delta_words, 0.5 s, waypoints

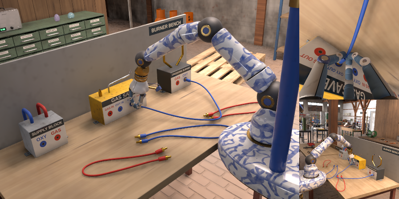R -107 685 1331, -20 97 14, -59 -1 -81, 2, tips 0 -17 147, 5 0 148, -4 2 149. Base. Camera 743, -3 44 90, 100 6 0

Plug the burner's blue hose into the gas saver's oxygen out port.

R right 1 near 2 tipaway 0 open 13t500488499i502504498m497502498 B500500500
